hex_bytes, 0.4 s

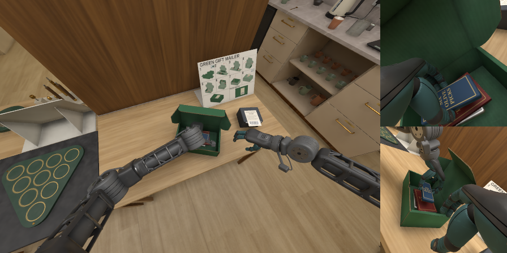R 246 562 229, -19 97 16, -75 -25 62, 55, tips 15 12 125, 24 82 125, 7 82 126, -10 40 66. L 44 638 310, 1 100 2, -15 2 -99, 45, tips 15 -17 124, 23 -76 125, 6 -78 125, -10 -42 56. Base. Head 0 60. Camera 1504, 0 87 50, 100 0 0

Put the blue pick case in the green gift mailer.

8008008008008008006EE80080080080080080080080080080080080080D7F29CF800800800B02800800800800800800800800800800800800800800800800800
